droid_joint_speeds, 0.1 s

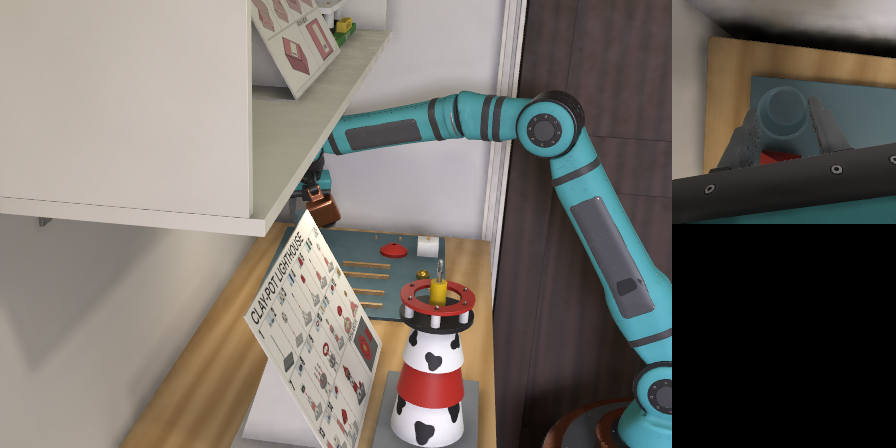R joints -8 27 79 -18 62 -119, 959 71 820, 24 -24 -94, -71 -70 0, 48. Camera -151 1630 1557, 51 -78 -37, -83 -56 3

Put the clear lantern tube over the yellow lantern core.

[-0.10, -0.21, 0.15, -0.01, 0.09, 0.08, 0.58]
